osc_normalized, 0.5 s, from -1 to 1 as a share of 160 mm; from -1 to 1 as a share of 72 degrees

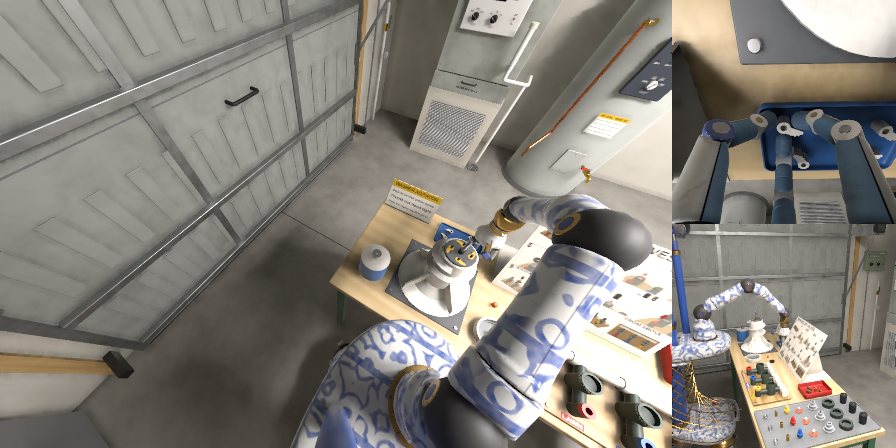R 607 -29 741, 0 1 -100, 51 86 1, 19, tips 0 -17 147, 15 9 146, -15 8 146. Base. Camera 0 190 1483, 48 31 -82, 54 -84 0

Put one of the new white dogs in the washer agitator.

[0.000, 0.000, 0.000, 0.000, 0.000, 0.000, 1.00, 0.000, 0.045, 0.000, -0.019, -0.013, 0.000, 0.041, -0.021, 0.001, 0.000, 0.000, 0.000]
